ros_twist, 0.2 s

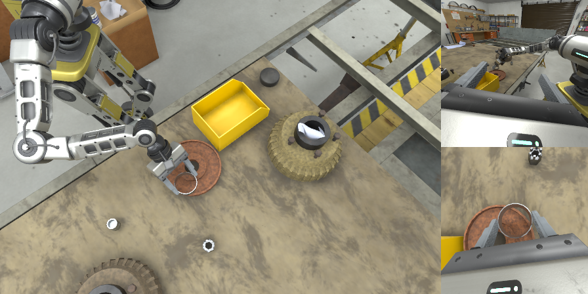R 470 -489 68, 49 -34 -81, -58 -81 -1, 70. L 434 95 364, -25 -97 -7, -95 26 -18, 110. Camera 605 -778 969, -4 42 -91, 99 11 1

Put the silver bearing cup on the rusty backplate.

right_twist: {linear: {x: 0.009, y: 0.201, z: -0.012}, angular: {x: -0.01, y: 0.00, z: 0.19}}
right_gripper: {position: 0.060}
left_twist: {linear: {x: 0.000, y: 0.000, z: 0.000}, angular: {x: 0.00, y: 0.00, z: 0.00}}
left_gripper: {position: 0.110}
